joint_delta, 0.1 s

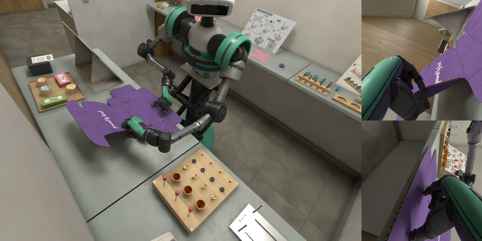R joints 37 38 -76 131 -8 -55 -9, 385 40 831, 78 -5 -63, 7 100 2, 55, tips 9 -1 125, 11 94 126, 6 43 73, -9 40 65, -21 39 58. L joints 45 19 -9 64 100 -75 -109, 638 125 920, 52 -60 -61, 19 78 -60, 0, tips 17 -33 108, 20 -47 106, 7 -45 63, -10 -43 56, -22 -42 51. Torso joints 237. Base. Camera 851 645 1574, -51 -46 -73, -74 66 11

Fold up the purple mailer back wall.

R502493496489504490496504t505498500i503503500m500500500r500500500l500500499 L465510515569507493455500t502486489i504517484m500500500r500500500l501501501 B500500500
